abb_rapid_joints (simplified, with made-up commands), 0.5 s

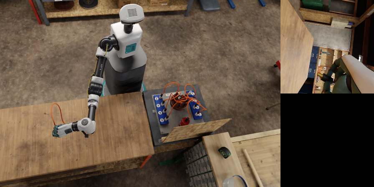R joints 59 33 42 -58 -85 18, 453 -702 1022, -72 -54 -44, 48 -84 25, 2, tips 17 35 105, 18 59 108, 7 45 63, -10 43 56, -22 41 51. Torso joints 272. Base. Camera 1003 -498 2387, -37 27 -89, 43 90 10
MoveAbsJ [58.9,33.3,41.8,-57.9,-84.6,17.6], v10, fine, tool0;
g_MoveTo 1.6;
Set_thumb [17.5,35.4,104.9];
Set_index [18.2,59.4,107.5];
Set_middle [6.6,44.8,63.0];
Set_ring [-9.9,43.2,55.8];
Set_little [-21.6,41.4,50.7];
Set_torso [271.8];
Set_base [0.0,0.0,0.0];

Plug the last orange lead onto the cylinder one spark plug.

MoveAbsJ [53.8,38.1,65.3,-49.4,-80.3,-23.1], v300, fine, tool0;
g_MoveTo 0.0;
Set_thumb [21.5,61.5,85.9];
Set_index [26.2,27.4,80.6];
Set_middle [6.6,44.8,63.1];
Set_ring [-10.0,43.4,55.6];
Set_little [-21.1,41.0,51.1];
Set_base [0.1,-0.1,0.0];
